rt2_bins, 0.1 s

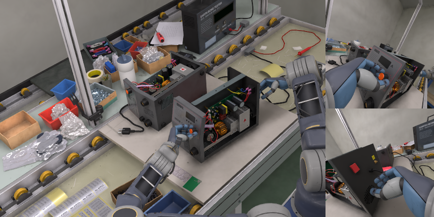R 640 -495 920, 11 93 -36, 99 -12 0, 14, tips 12 26 105, 18 53 106, 4 52 105, -10 53 102. L 687 -132 965, -32 -91 -26, -93 36 -11, 15, tips 13 -26 104, 18 -55 106, 3 -54 104, -10 -49 102. Camera -119 717 2020, 58 -52 -62, -73 -68 -11

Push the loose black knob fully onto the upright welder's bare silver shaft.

0 128 128 128 128 128 128 210 128 128 128 128 128 128 128 128 128 128 128 128 127 127 128 127 128 135 253 128 128 128 128 128 128 128 128 128 128 128 128
